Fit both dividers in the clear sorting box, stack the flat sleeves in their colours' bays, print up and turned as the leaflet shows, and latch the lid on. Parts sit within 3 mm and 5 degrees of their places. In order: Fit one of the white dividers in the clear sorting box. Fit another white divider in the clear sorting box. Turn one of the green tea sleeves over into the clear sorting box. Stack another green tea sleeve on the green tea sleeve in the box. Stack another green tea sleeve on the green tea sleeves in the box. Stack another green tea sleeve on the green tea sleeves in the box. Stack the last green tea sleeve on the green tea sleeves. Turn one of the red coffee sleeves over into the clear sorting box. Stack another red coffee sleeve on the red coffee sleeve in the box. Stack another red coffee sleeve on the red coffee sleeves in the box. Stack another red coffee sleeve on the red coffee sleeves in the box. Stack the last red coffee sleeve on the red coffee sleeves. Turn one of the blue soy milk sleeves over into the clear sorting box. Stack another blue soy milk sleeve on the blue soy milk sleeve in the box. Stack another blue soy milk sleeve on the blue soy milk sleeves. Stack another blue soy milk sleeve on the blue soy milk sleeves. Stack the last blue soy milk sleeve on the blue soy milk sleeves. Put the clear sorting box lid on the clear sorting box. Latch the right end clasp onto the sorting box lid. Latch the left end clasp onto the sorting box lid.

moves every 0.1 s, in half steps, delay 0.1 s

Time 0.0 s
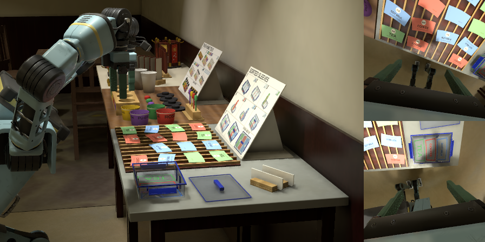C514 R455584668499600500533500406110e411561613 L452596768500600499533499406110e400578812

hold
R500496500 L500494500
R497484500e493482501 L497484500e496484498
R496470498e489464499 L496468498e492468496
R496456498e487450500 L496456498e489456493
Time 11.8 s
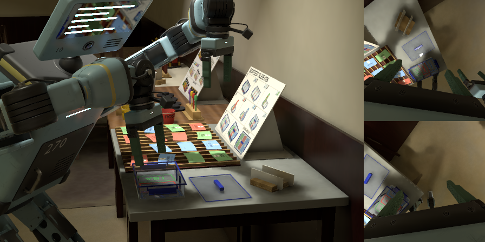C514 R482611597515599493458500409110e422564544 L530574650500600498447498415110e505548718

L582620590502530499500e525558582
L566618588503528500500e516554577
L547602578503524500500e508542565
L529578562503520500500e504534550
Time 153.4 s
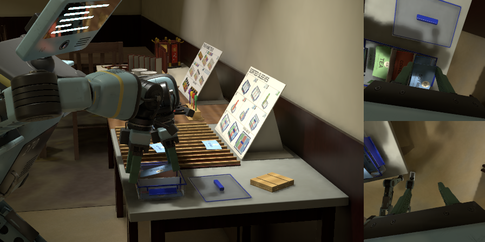C514 R468623597481598495520499402068e426559544 L497634647521598501521496402056e478592722

L500532500
L500524500
L500512500
L500504500500500500512
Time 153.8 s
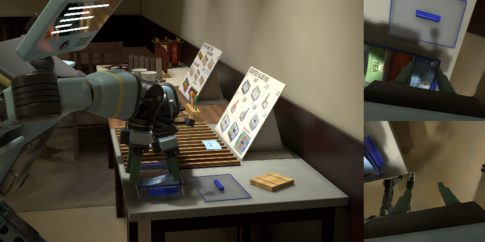C514 R468623597481598495520499402068e426559544 L497640647522598501521496402056e478596723

hold
hold
hold
hold
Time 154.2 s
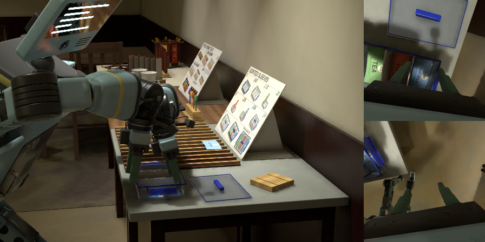C514 R468623597481598495520499402068e426559544 L497641647522598501521496402068e478596723

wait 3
L500478500
L499460508500496500500e502474506
L494462543498482501500e503476539
L488478584495466504500e500490577
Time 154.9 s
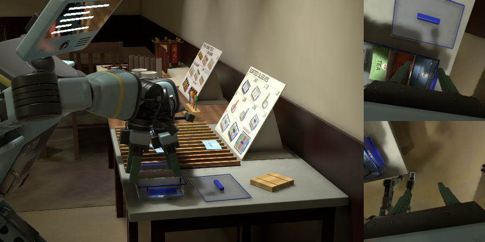C514 R468624597481598495520499402068e426559544 L497635649522598501523496403068e478594723

L483490611494456505500e494484605
L481498623495452507500e486486614
L477502626495450507500e477500616
L479504627495450507500e467508616
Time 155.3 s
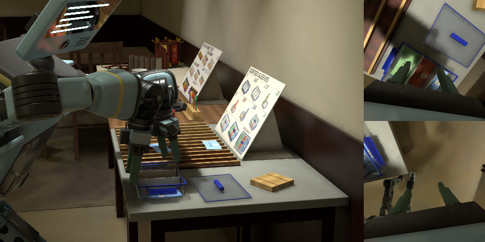C514 R468624597481598495520499402068e426559544 L493633673518598503554493416068e477590743

L479502627495450507500e456508615
L480500629495448507500e444506616
L479502627495448507500e435504614
L477504626495450507500e425502608
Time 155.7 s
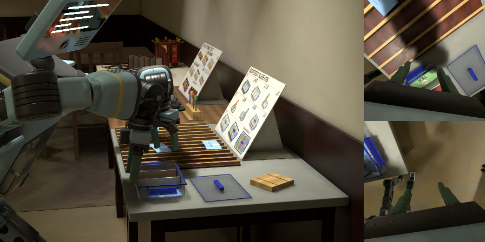C514 R468623597481598495520499402068e426558544 L489634700512599504581493442068e467592769

L479502624495450507500e416500600
L481500623495450507500e410494590
L481502623495450507500e401490584
L481502623495450507500
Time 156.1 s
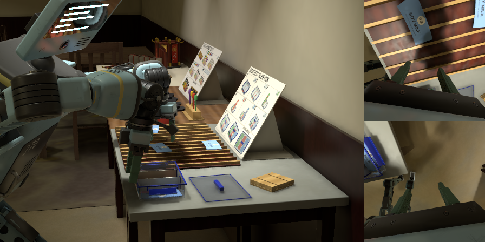C514 R468623597481598495520499402068e426559544 L484634727506600503597495476068e449592791

L480500626495450507500
L479504621497452505500
L484520602497458505500
L488534578498468504500
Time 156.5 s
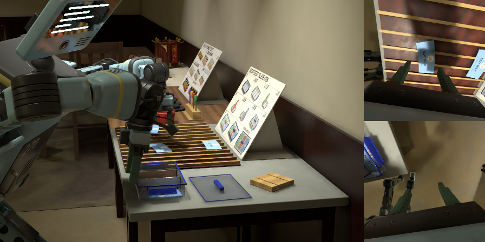C514 R468623597481598495520499402068e426559544 L480635754501600501599499513068e427589805

L494540543498482501500
L497536515
L500522503
L500508500
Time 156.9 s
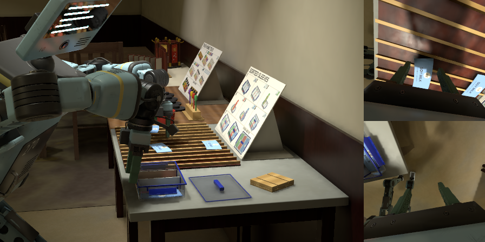C514 R468623597481598495520499402068e426559544 L478643762500600500597500525068e417589808

hold
hold
hold
L497512502500498500500
L494526505
